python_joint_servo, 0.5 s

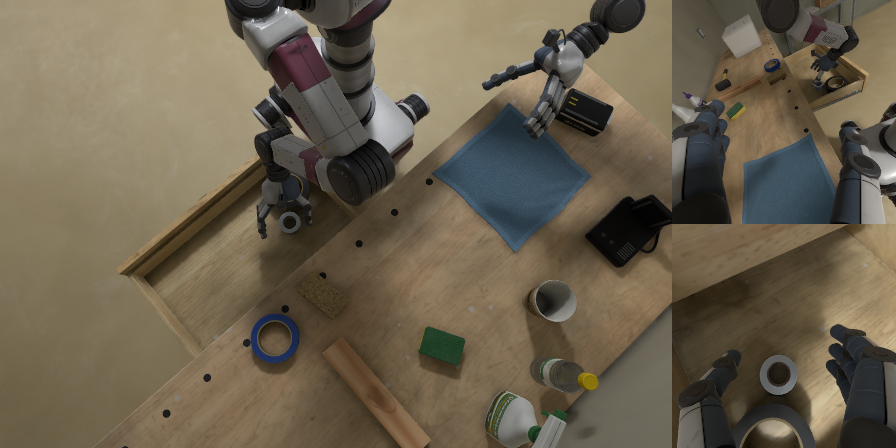R joints 79 6 -16 129 9 85 118, 271 -431 99, 53 -41 -74, -51 -85 10, 103, tips 0 -61 145, 23 60 147, 0 60 147, -23 59 147. L joints 125 40 36 111 20 -35 -52, 462 48 435, -5 -89 -46, -87 26 -41, 126, tips 0 76 145, 23 -74 147, 0 -74 147, -23 -74 147. Torso joints 318. Camera 554 -487 1306, -16 13 -98, 66 75 -1
right.servo_j([1.372, 0.101, -0.271, 2.259, 0.161, 1.484, 2.054])
right.gripper.move(0.103)
right.move_thumb(0.000, -0.061, 0.145)
right.move_index(0.023, 0.060, 0.147)
right.move_middle(0.000, 0.060, 0.147)
right.move_ring(-0.023, 0.059, 0.147)
left.servo_j([2.180, 0.690, 0.622, 1.933, 0.346, -0.617, -0.902])
left.gripper.move(0.126)
left.move_thumb(0.000, 0.076, 0.145)
left.move_index(0.023, -0.074, 0.147)
left.move_middle(0.000, -0.074, 0.147)
left.move_ring(-0.023, -0.074, 0.147)
torso.move(0.318)

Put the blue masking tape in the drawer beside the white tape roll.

right.servo_j([1.767, 0.134, -0.457, 2.369, 0.057, 1.195, 2.102])
right.gripper.move(0.126)
right.move_thumb(0.000, -0.076, 0.145)
right.move_index(0.023, 0.074, 0.146)
right.move_middle(0.000, 0.073, 0.147)
right.move_ring(-0.023, 0.074, 0.147)
